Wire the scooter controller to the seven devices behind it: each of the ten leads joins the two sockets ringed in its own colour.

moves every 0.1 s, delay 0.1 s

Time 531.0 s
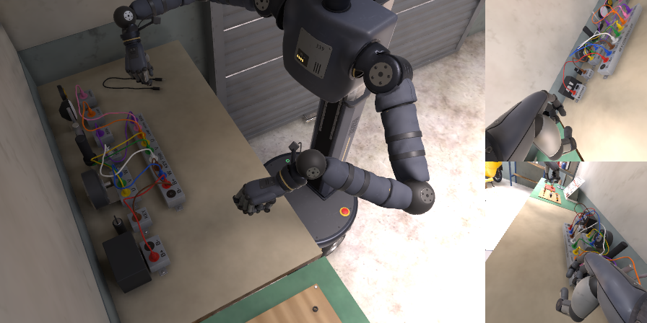C556 R416774528530595501505499400011t518529606i517565608m507543574r490540566l478539560e461732594 L507758385476594477597524496011t518472607i517435608m506456575r490460566l479461559e619743390

R483539533501501490500 L519499498506513502500
R488536524502500493500 L518500498504508501500
R493526515502500496500 L516501499
R496516509 L512500499501501500500
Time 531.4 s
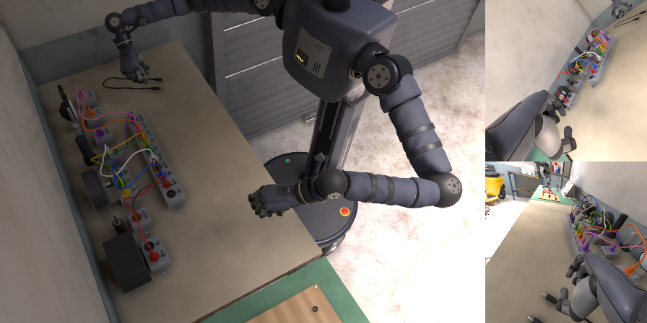C556 R410790541544590500503499400011t518529606i517565608m507543574r490540566l478539560e459738586 L515758385470595490595528483011t518472607i517435608m506456575r490460566l479461559e629736391

R498508504
R499503501 L502500500
hold
hold
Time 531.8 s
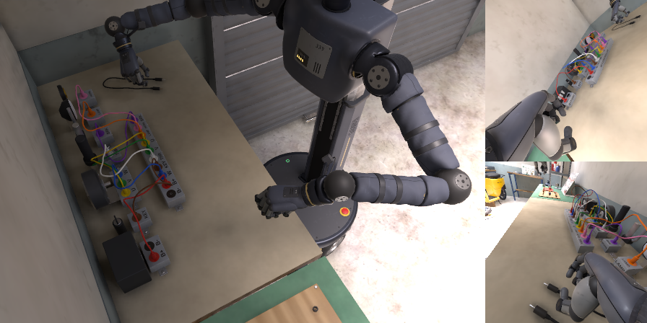C556 R409793543544590501503500400011t518529606i517565608m507543574r490540566l478539560e458739585 L518758384470595490594528482011t518472607i517435608m506456575r490460566l479461559e631735392

R504506500
R507513500
R509519500500501500500
R509522500
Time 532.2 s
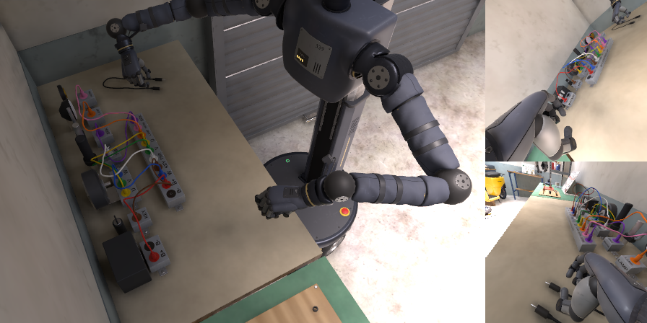C556 R411797543544590501503500400011t518529606i517565608m507543574r490540566l478539560e460741586 L518758384470595490594528482011t518472607i517435608m506456575r490460566l479461559e631735392

R506521500
R503518500
R502513500
R501507500
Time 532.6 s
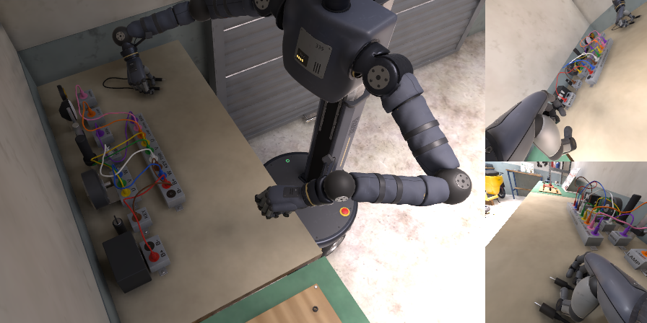C556 R413805543544590501502500400011t518529606i517565608m507543574r490540566l478539560e461744586 L518758384470595490594528482011t518472607i517435608m506456575r490460566l479461559e631735392

R500503500
hold
hold
hold
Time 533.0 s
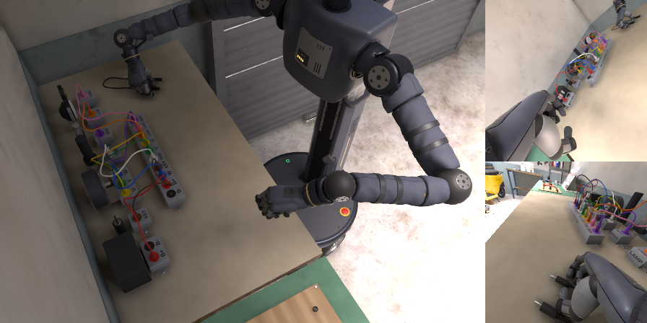C556 R413806543544590501502500400011t518528606i517565608m507543574r490540566l478539560e461744585 L518758384470595490594528482011t518472607i517435608m506456575r490460566l479461559e631735392

Rt500505500i501495500
R500501500
hold
R500500500i500495500
hold
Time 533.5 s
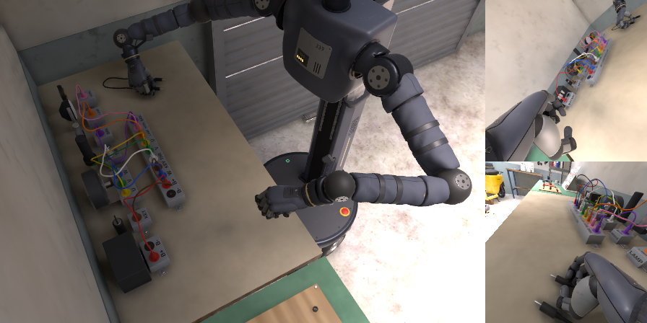C556 R413806543544590501502500400004t518533606i518561608m507543574r490540566l478539560e461744585 L518758384470595490594528482011t518472607i517435608m506456575r490460566l479461559e631735392

Rt499502500i500495500
Rt500501499i501498499m500500499
Rt500504497i501496497m500500497r500500497l501500498
Rt501506496i501495496
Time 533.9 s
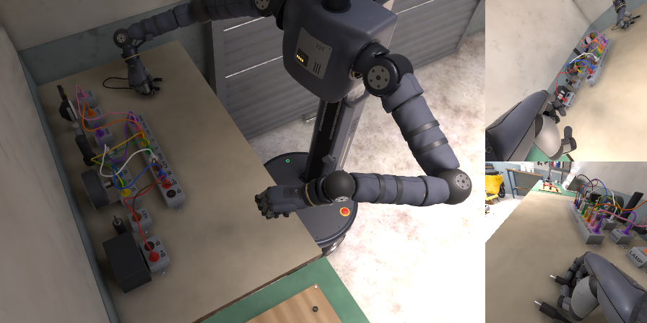C556 R413806543544590501502500400002t518533606i518558608m507543574r490540566l478539560e461744585 L518758384470595490594528482011t518472607i517435608m506456575r490460566l479461559e631735392

Rt500502499i500498499m500500497r500500497l501501497
Rt500503499i500497499m500500497r500500497l501500497
Rm500500497r500500497
Rm500500497r500500497l500500498
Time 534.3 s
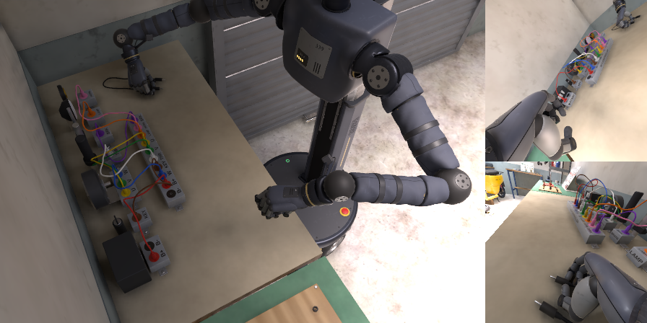C556 R413806543544590501502500400001t518534606i518558607m507543570r490540562l479539556e461744585 L518758384470595490594528482011t518472607i517435608m506456575r490460566l479461559e631735392

Rm500500497r500500497l500500498
hold
Rm500501498r500501498l500501498
hold
R501498500t501505498i501494497m500501498 L499500501t500503500i500497500
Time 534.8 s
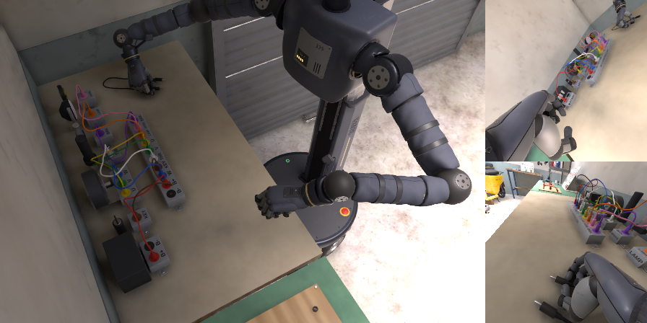C556 R413806543544590501502500400001t518534606i518558607m507544566r490541558l479540553e461744585 L518758384470595490594528482011t518472607i517435608m506456575r490460566l479461559e631735392

R501494500t501507497i502492496r499501499l500501499 L499500503
R500485500m500501498 L498501507499501500500
R500473500t501508497r500501499l500501499 L497502511
R502461500499500498500i501492497r500501499 L496502514499502499500
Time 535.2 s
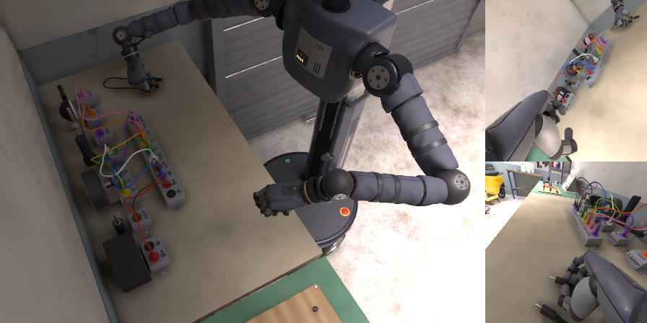C556 R413800543544590501502500400001t518535606i520557607m507545563r490542557l478541552e461741588 L516758387470595490594527481016t518475607i517432608m506456575r490460566l479461559e630736392

R504450498498499494500i500492496 L495502517498502499500
R507444495498498491500t502509496i501491495r500501499 L494503520498502499500
R511442493498497489500 L494503520498503498500
R515443491497496488500t501511494i502490494 L494503520498503498500
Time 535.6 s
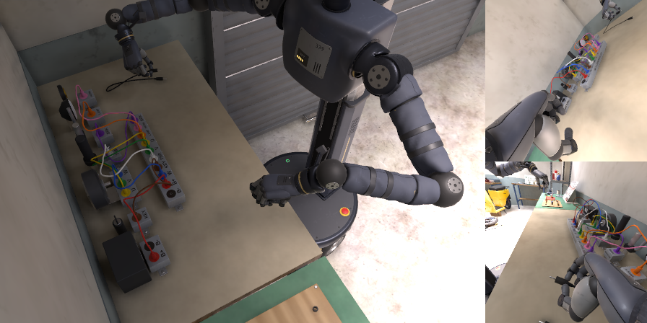C556 R417775541554584500505497400001t518535606i519557608m507545563r490543556l478542551e460734591 L514759396472595488594524477016t518475607i517432608m506456575r490460566l479461559e626739391

R518444489497496487500t502513494i502488493e495487501 L494503520498503499500
R520445489497496488500t502514492i502486491e495482504 L494503520497503499500
R522446487496496490500t502516491i503485490e497482506 L494503520497504499500
R523447486496495491500t503518490i504484489e498487503 L494503520497504499500
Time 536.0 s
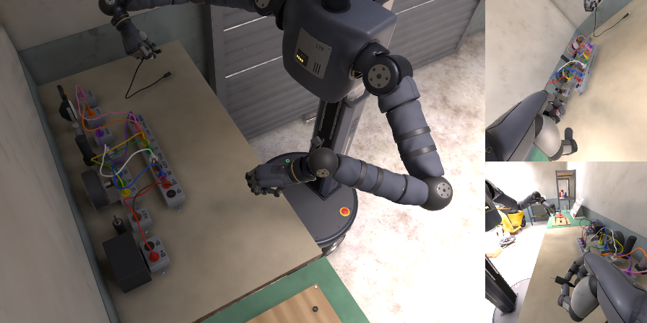C556 R425753537566575500510492401001t518535606i519556608m507545563r490543556l478542551e458729592 L511761403473595486593522472016t518475607i517432608m506456575r490460566l479461559e622743391

R524447486496495492500e498489502 L494503520497503498500
R524447486496496494500 L493503520497503498500
R524447486495496496500 L494503520497504499500
R524446486495496499500 L494502520497504499500
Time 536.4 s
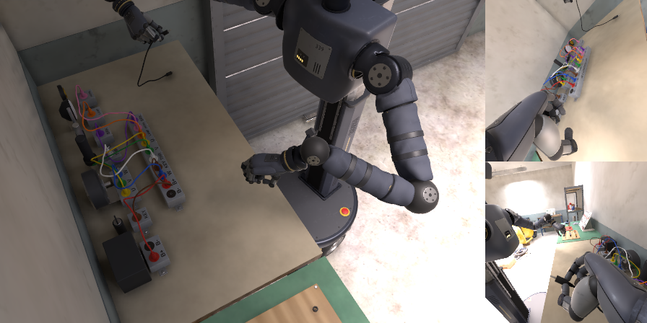C556 R436729531573568501516485402000t518535606i519557608m507545563r490543556l478542551e458724594 L509762412475595483592518466016t518475607i517432608m506456575r490460566l479461559e615747391

R525446485495496501500 L494503520497504499500
R527448484494497503500 L494503520497504499500
R531450482493498505500 L494503520497504499500
R536456479493498507500 L494503520497504499500
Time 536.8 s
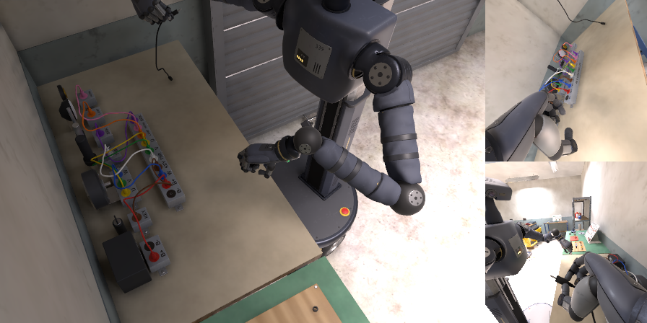C556 R447706524570571500522478405000t518535606i519557608m507545563r490543556l478542551e455721591 L506763421475595480590515460016t518475607i517432608m506456575r490460566l479461559e608751392

R542463476493499508500 L494503520497504499500
R547473473492500509500 L494503520497505499500
R550484471492500510500 L494503520497505499500
R551495469492501511500 L494503520496504499500
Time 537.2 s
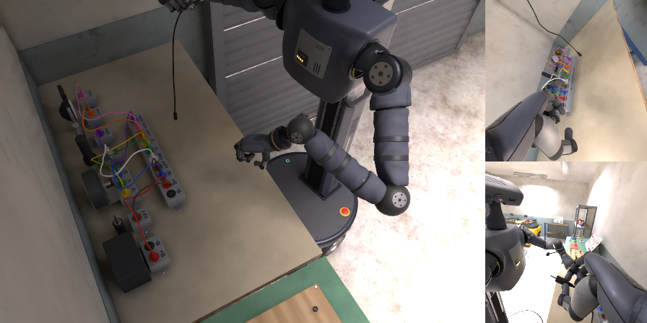C556 R467691513560580493528471409000t518535606i519557608m507545563r490543556l478542551e452719586 L503765430475594477587511453016t518475607i517432608m506456575r490460566l479461559e599754393

R551504468492502511500 L494503521496504499500
R544513468494502509500 L494503521497504499500
R531523469496501505500 L494503520497504500500
R512528472497501502500 L493503520497504500500
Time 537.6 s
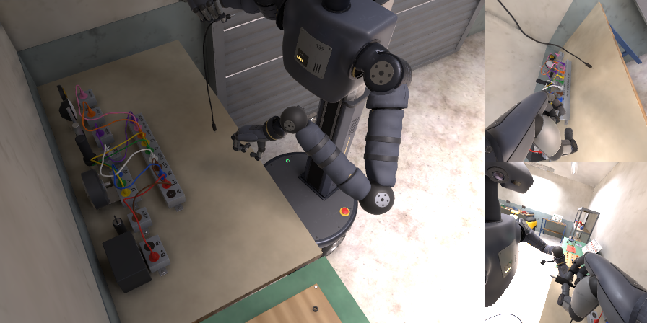C556 R487695499546587484532467411000t518535606i519557608m507545563r490543556l478542551e449719581 L500766439475593473585507447016t518475607i517432608m506456575r490460566l479461559e590757396

R493529477 L493503520497504500500
R480526479 L493503520497503499500
R476522479t502515491i503485490m500500499 L494503521497503499500
R475519477t502513493i503486492 L494503520498504500500
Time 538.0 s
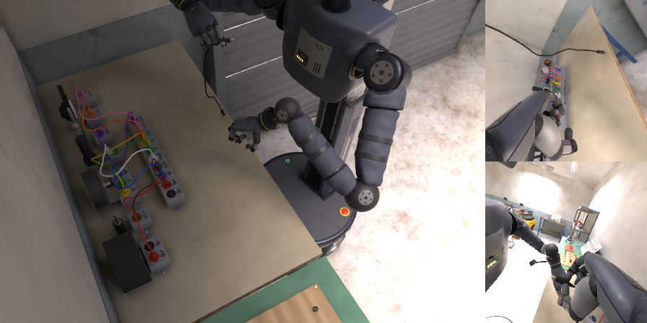C556 R482708487546587483531466411001t518535606i519556608m507545563r490543556l478542551e448727575 L497768449474592469581503442016t518475607i517432608m506456575r490460566l479461559e579760400

R475516476t502515491i503485490 L494503519498504500500
R475514476t502514493i503486492 L495503519498503500500
R474513476t502515491i503485490 L495503519498502500500
R475512477t502514493i503486492 L495503517498502500500
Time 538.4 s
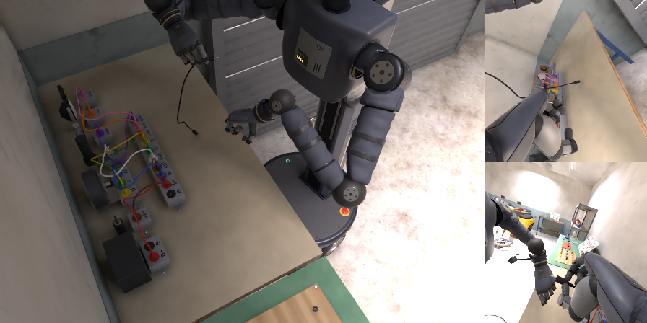C556 R471714476546587483531466411001t518535606i519556608m507545562r490543556l478542551e446731565 L494769457473591468578501438016t518475607i517432608m506456575r490460566l479461559e572762405

R477511479t501512494i502488493e497502484 L496502513498502500500
R482508483t502514493i503486492 L497501509
R488505488t502515491i502484489 L498501506500501500500
R493503493t503515491i500485490 L500501504
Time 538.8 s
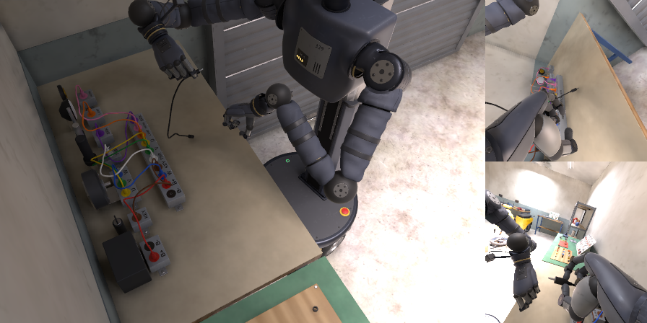C556 R463718469546587483531466411001t518535606i521556608m507545562r490543556l478542551e446732560 L493770462472590466577500436016t518475607i517432608m506456575r490460566l479461559e568762407

Rt502510495i501490494l500501499
R500500500500500501500t501507497i501492496
R501499501 L500499500
Rt501508496
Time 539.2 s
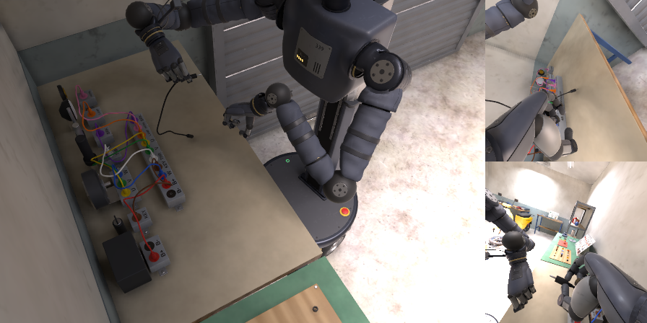C556 R462718468545587482531466411001t518535606i518556608m507545562r490543556l478543550e445732558 L493770462472590467577500436016t518475607i517432608m506456575r490460566l479461559e568762408

hold
hold
hold
hold
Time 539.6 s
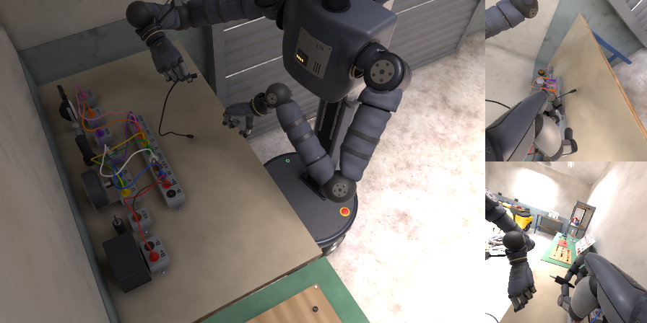C556 R462718468545587482531466411001t518535606i518556608m507545562r490543556l478543550e445732558 L492770462472590467577500436016t518475607i517432608m506456575r490460566l479461559e568762407

hold
hold
hold
hold
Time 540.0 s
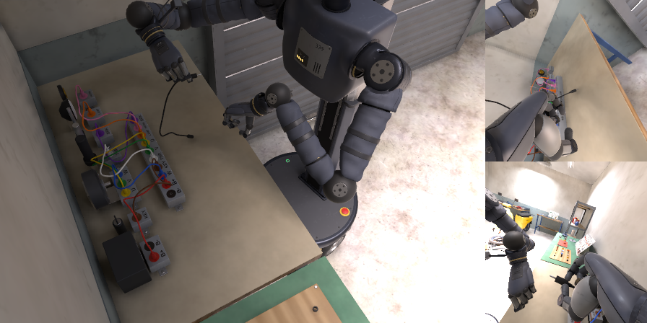C556 R462718468545587482531466411001t518535606i518556608m507545562r490543556l478543550e445732558 L492770462472590467577500436016t518475607i517432608m506456575r490460566l479461559e568762407

hold
L493502506
L483504514499500501500
L470507524498499502500
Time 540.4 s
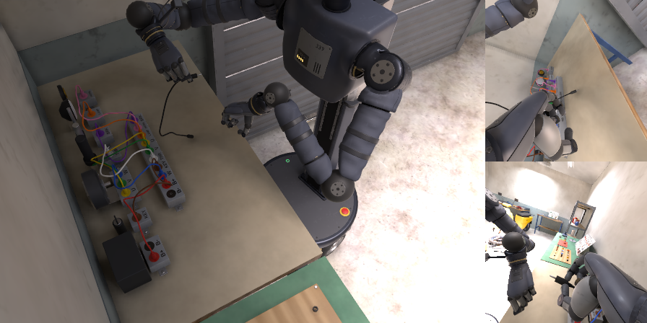C556 R462718468545587482531466411001t518535606i518556608m507545562r490543556l478543550e445732558 L489771465472590466577500436016t518475607i517432608m506456575r490460566l479461559e564763410

L460509533497499502500
L455510538497499502500
L454511538497499503500
L454517534496500504500e463483523
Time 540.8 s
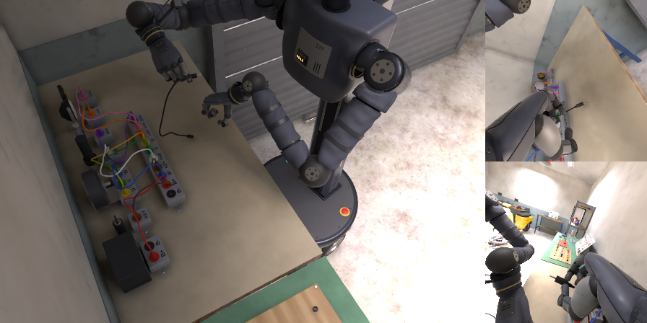C556 R462718468545587482531466411001t518535606i518556608m507545562r490543556l478543550e445732558 L470775480470587462578499437016t518475607i517432608m506456575r490460566l479461559e548763425

L457524526497500504500e463469508
L467532508e476470496
L479537493500500501500e492484492
L488534487500500501500e502498494
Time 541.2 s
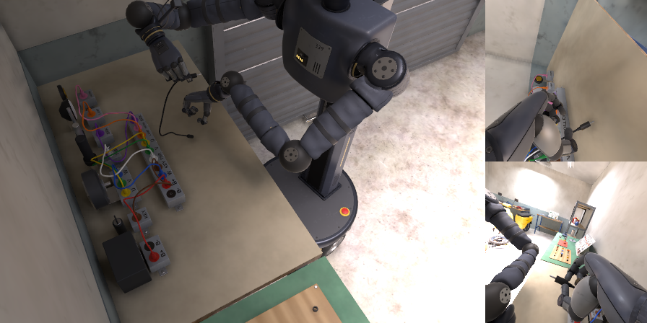C556 R461718468545587482531466411001t518535606i518556608m507545562r490543556l478543550e445732558 L455786486468585458578499438016t518475607i517432608m506456575r490460566l479461559e537753427

L492527488e505505497
L494522490e505506499
L495518492
L496513495
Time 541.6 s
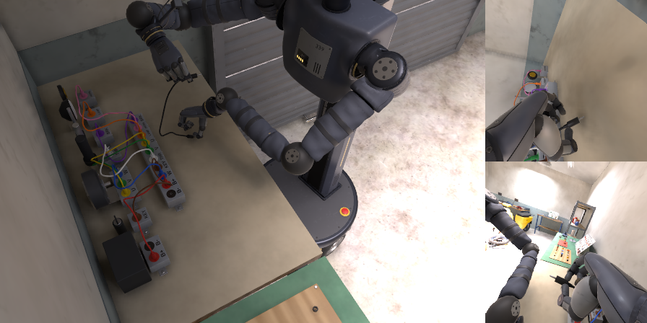C556 R462718468545587482531466411001t518535606i518556608m507545562r490543556l478543550e445732558 L451799481467585458578500438016t518475607i517432608m506456575r490460566l479461559e539754426

L497508497
L499504498
hold
hold
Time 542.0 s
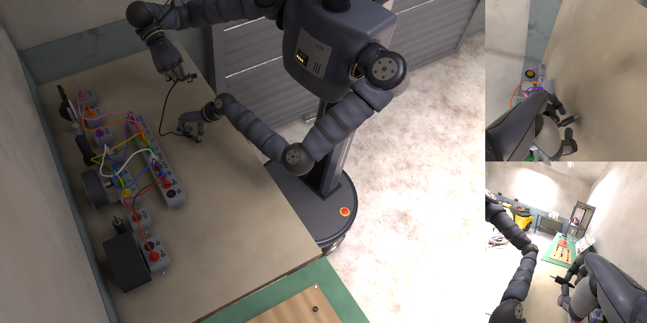C556 R462718468545587482531466411001t518535606i518556608m507545562r490543556l478543550e445732558 L451801480467585458578500438016t518475607i517432608m506456575r490460566l479461559e539755426

hold
Lt500495500i501506500
hold
Li500506500
Lt500498500i500506500
Li501506500
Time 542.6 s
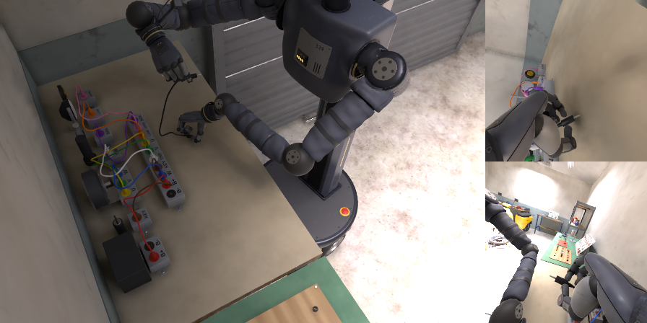C556 R462718468545587482531466411001t518535606i518556608m507545562r490543556l478543550e445732558 L451801480467585458578500438008t518470607i518437608m506456575r490460566l479461559e539755426

Lt500498500i501506500
Lt500497500i501506500
Li500501499
Lt500497498i500503497m500500499r500500499
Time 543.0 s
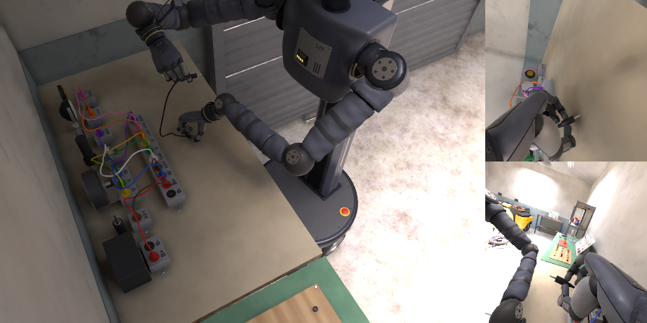C556 R462718468545587482531466411001t518535606i518556608m507545562r490543556l478543550e445732558 L451801480467585458578500438004t518469607i519444609m506456575r490460566l479461559e539755426

Lt501494496i501506495m500500497r500500497l500499498
Lt501492495i502509495l501500497
Lm500500497r500500497l501499497
Lt500493497i501510496m500500497r500500497l501499497
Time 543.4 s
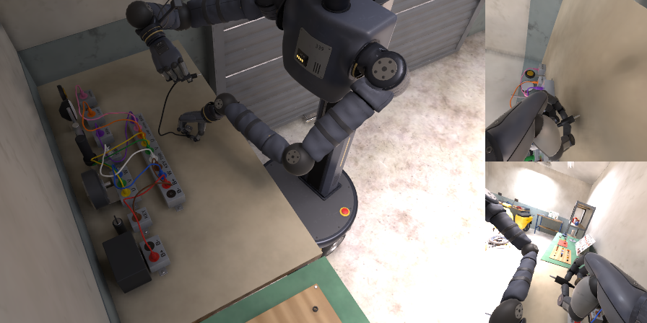C556 R462718468545587482531466411001t518535606i518556608m507545562r490543556l478543550e445732558 L451801480467585458578500438001t518466606i519444608m506456572r490460563l479461557e539755426

Lm500500497r500500497
Lm500500497r500500497l500500498
Lt501493496m500500497r500499497l500500498
hold
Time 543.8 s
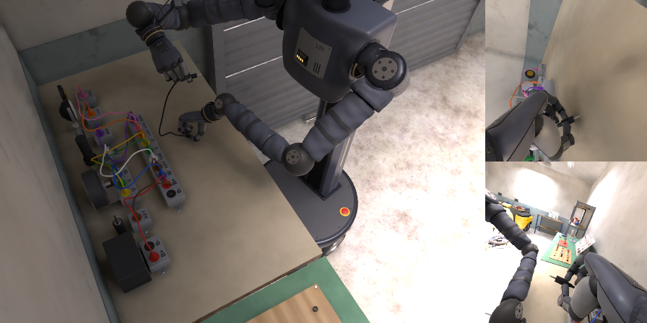C556 R462718468545587482531466411001t518535606i518556608m507545562r490543556l478543550e445732558 L451801480467585458578500438001t517466606i518444609m507456568r490460560l479460554e539755426

Li502509494m500500497r500499498l500499498
hold
R499502497 L501496498m500500497r500499498
R497507492 L502489495
R494514483499502504500 L503479489499500501500i502509495m500499498l500499499
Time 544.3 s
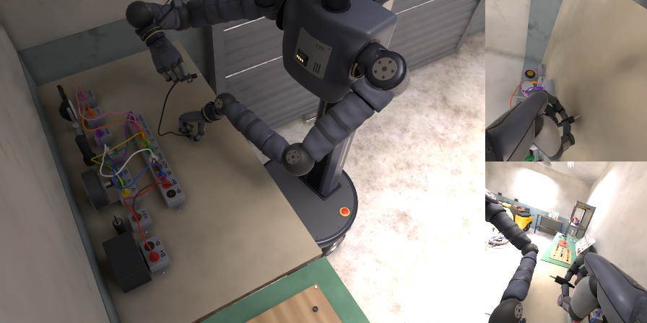C556 R461719467545587482531466411001t518535606i518556608m507545562r490543556l478543550e445732558 L451801480467585458578500438001t518466606i519444608m507456564r490459557l479459552e539754425

R490521473499505513500 L505468484498499502500r499499499
R489524469498508520500i502491494l501499501 L507460479496499503500
R490524470498510524500t501511495i502489493 L508453474494499504500e502477475
R492522472498510526500t502512494i503488492 L510453467493499505500e505475471
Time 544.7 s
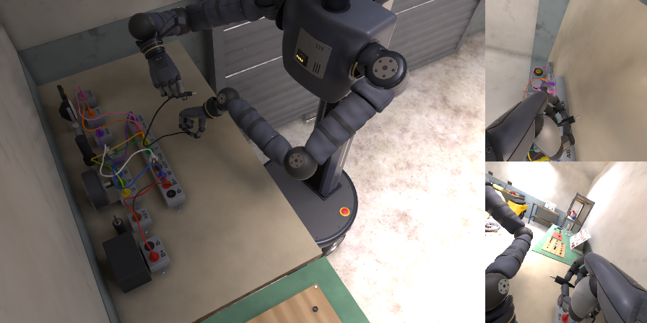C556 R456729455524594478530471409001t518535606i519556608m507545562r490543556l478542551e445734552 L453785471464581454579500438001t518466606i519444608m507455562r490457556l478458551e540747415

R492520474498509527500t502514492i503487491 L512458461492499505500e512478469
R492520475498508527500t502516491i503485490 L514468454492498506500e520482468
R492520475498507527500t502518490i504484488 L515479448492498506500
R493520476498507527500 L516489445491498507500
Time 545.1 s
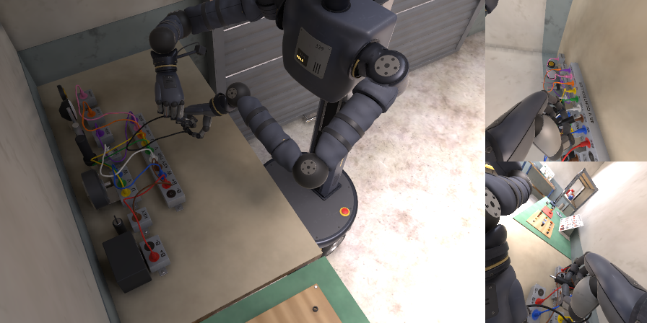C556 R451738445487596475528479406001t519535606i519556608m507545562r490543556l478542551e445734548 L458769456459573446580500440001t518466606i519444608m507455562r490457556l478458551e546740404

R494520477499507528500 L517497444490499507500
R494521478499506528500 L517503443490499506500
R493523477499505527500 L517505443491498506500
R493526477499504527500 L517505443491498507500e545495481
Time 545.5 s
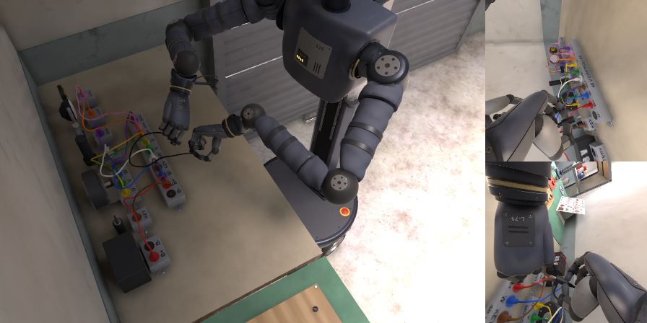C556 R446748433443579477525490404001t518535606i519556607m507545562r490543556l478542551e447739538 L466766427453558434581500442001t518466606i519444608m507455562r490457556l478458551e569737389

R493529478499504528500 L517504443491499507500
R494534480500503528500 L517506443492499506500
R495541483500503527500 L517510443492498505500
R496543486500502521500 L515516452493498504500
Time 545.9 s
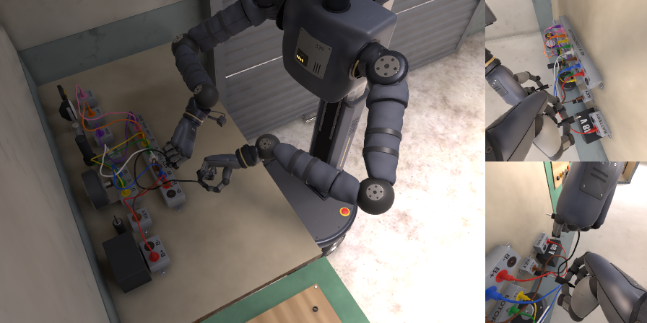C556 R442760424415549481522500402001t518535606i519556607m507545562r490543556l478542551e454749531 L474768401449545426582500443001t517466606i519444608m507455562r490457556l478458551e589736384

R497539490500500511500 L510523466495499503500
R497530495 L505524481496500503500
R498519498t502515492i503485490 L502519493497500502500
R499510499t501511495i502489493l500501499 L501512499e500506503
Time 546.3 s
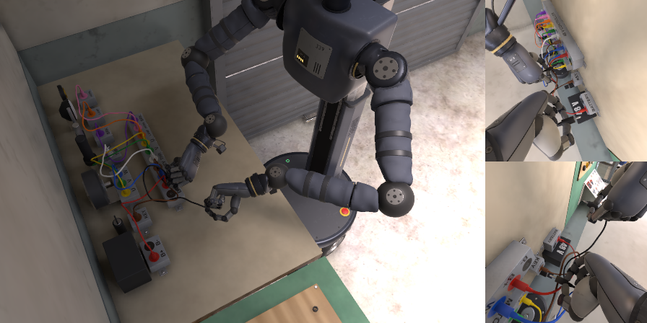C556 R440775420408536481521503402001t518535606i519556607m507545562r490543556l478542551e459755529 L478777388448537423583500444001t517466606i519444608m507455562r490457556l478458551e596741386

Rt501507497i502492495r500501499 L500505501e499501500
Rt500508496i499491496 L500501500
Ri497492496
Rr499500500
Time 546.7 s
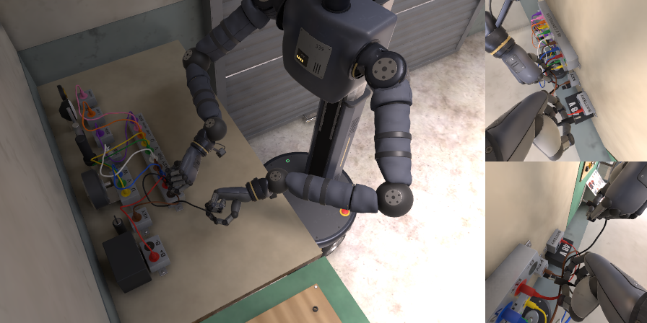C556 R440777420409536481521503402001t517534606i519556608m507545562r490544555l478543550e459756529 L478779388448536422583500444001t517466606i519444608m507455562r490457556l478458551e596741386

hold
hold
hold
hold
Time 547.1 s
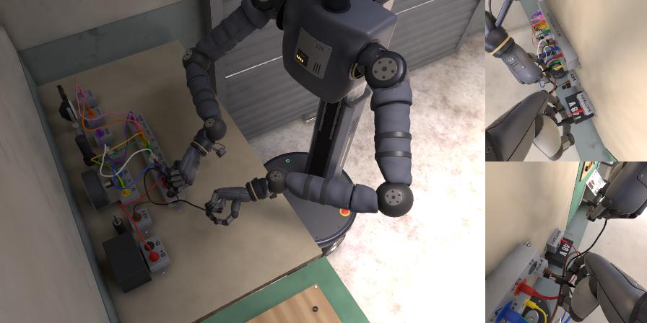C556 R440777420409536481521503402001t517535606i519556608m507545562r489544555l478543550e459756529 L478779388448536422583500444001t517466606i519444608m507455562r490457556l478458551e596741386

hold
R500501500e498497499
R500506500499500499500
R500511501498500499500
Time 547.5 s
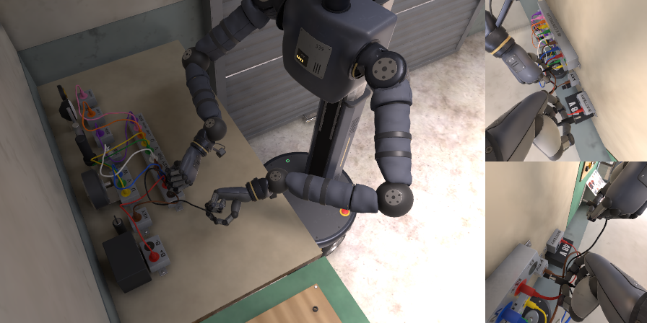C556 R440778419409536481521502402001t517535606i519556608m507545562r489544555l478543550e459756529 L478779388448536422583500444001t517466606i519444608m507455562r490457556l478458551e596741386

R499513501498500499500
R499512500498500498500
R500512500498500498500
R500513500498500499500
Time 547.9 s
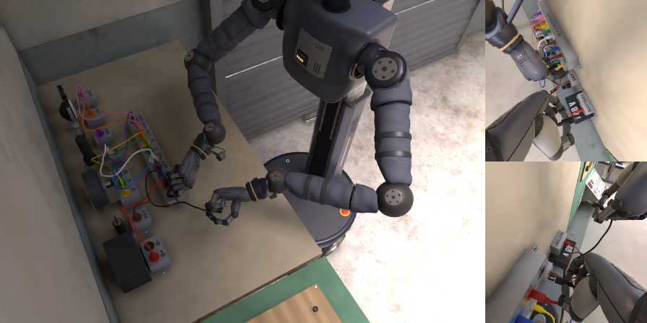C556 R440783420410538480521499402001t517535606i519556608m507545562r489544555l478543550e460758530 L478779388448536422583500444001t517466606i519444608m507455562r490457556l478458551e596741386

R500510500498500499500
R500506500 Lt502493497
R500504500500500500500
R500503500
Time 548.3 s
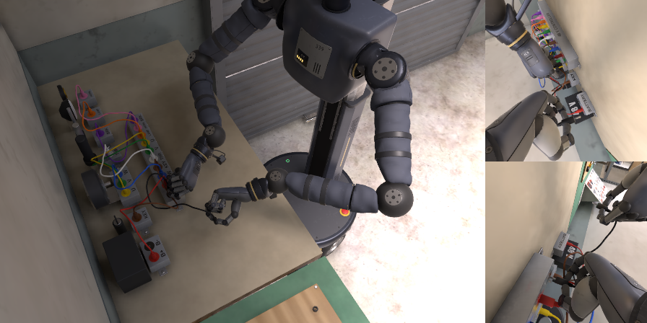C556 R440787420410538479521496402001t517535606i519556608m507545562r489544555l478543550e462760531 L478779388448536422583500444001t518466607i519444608m507455562r490457556l478458551e596741386

R500504500t502510495i502490495l500499501
R500505500t502512494i502488493
R500505501t502514493i503487492
R500504501t501512494i500488493
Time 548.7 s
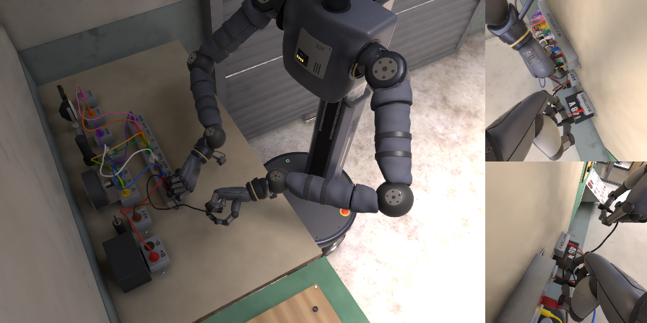C556 R440788419410538479521496402001t517535606i522556609m507545562r489544555l478542551e462760531 L478779388448536422583500444001t518466607i519444608m507455562r490457556l478458551e596741386

R500504502t502513493i499486491
Rt503515492i501485490
Rt503517490i499483488
Rt504518489i503482487
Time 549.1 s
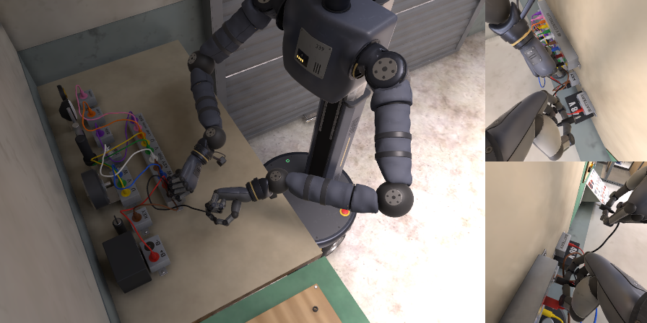C556 R440789420410538479521496402000t516535606i519556608m507545562r489544555l477542551e462761531 L478779388448536422583500444001t518466607i519444608m507455562r490457556l478458551e596741386

Rt503515492i503485491l501500500
hold
R499501500t504518490i504483489
R499503500t503515492i503485491
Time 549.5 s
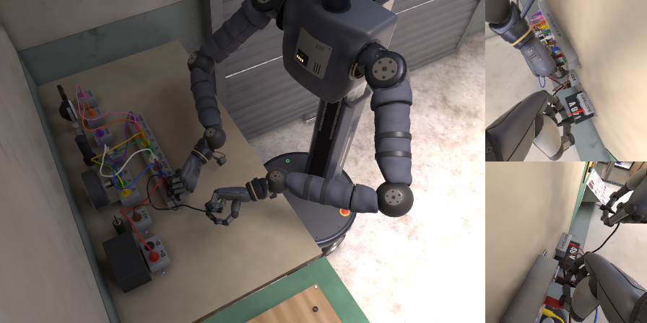C556 R440789420410538479521497402000t516535606i518556608m507545562r489544555l478542551e462761531 L478779388448536422583500444001t518466607i519444608m507455562r490457556l478458551e596741386

R498505501t504517490i504483489
R498508502t504520488i504480486
R498510503t505523486i505478484
R499512503t506525483i506476481
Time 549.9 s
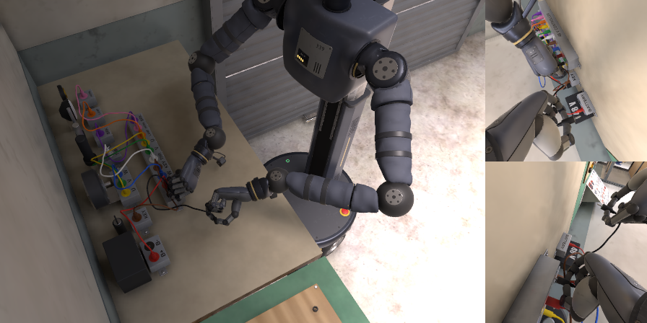C556 R440790420410538479521496402000t515536605i519557608m507545562r489544555l478542551e463761532 L478779388448536422583500444001t518466607i519444608m507455562r490457556l478458551e596741386

R498513503t507527480i507474478
R497512502t507529477i507472475
R496514503
R496516504t508528478
